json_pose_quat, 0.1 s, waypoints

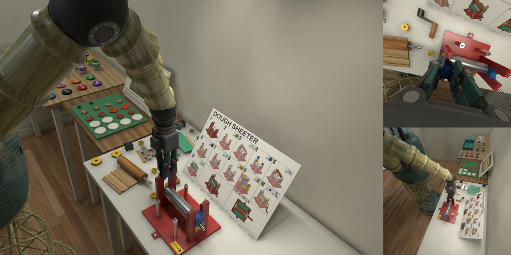R 620 -145 194, 1 -7 -100, 23 -97 7, 23. Base. Camera 341 -882 913, 36 73 -58, 91 -42 3
{"arm": {"position": [0.620, -0.145, 0.194], "rotation": [0.035, 0.993, 0.114, 0.002], "gripper": 0.023}, "base": [0.000, 0.000, 0.000]}

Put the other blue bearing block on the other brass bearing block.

{"arm": {"position": [0.621, -0.145, 0.151], "rotation": [0.036, 0.993, 0.114, 0.001], "gripper": 0.010}}
